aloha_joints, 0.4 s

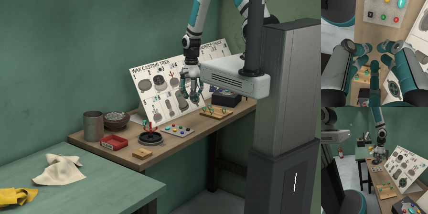R joints 5 39 123 6 23 21, 459 -23 159, -7 5 -100, 85 -52 -9, 25, tips 0 -20 146, 20 -6 147, 12 17 147, -12 17 146, -20 -6 147. Torso joints 862. Base. Camera -1045 1407 865, 72 -60 -35, -64 -77 1
[0.088, 0.673, 2.141, 0.109, 0.406, 0.359, 0.16, 0.000, -0.020, 0.146, 0.020, -0.006, 0.147, 0.012, 0.017, 0.147, -0.012, 0.017, 0.146, -0.020, -0.006, 0.147, 0.862, 0.000, 0.000, 0.000]

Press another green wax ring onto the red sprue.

[0.337, 0.737, 2.078, 0.113, 0.401, 0.453, 0.16, 0.000, -0.020, 0.146, 0.020, -0.006, 0.146, 0.013, 0.017, 0.147, -0.012, 0.016, 0.147, -0.020, -0.006, 0.147, 0.862, 0.000, 0.000, 0.000]
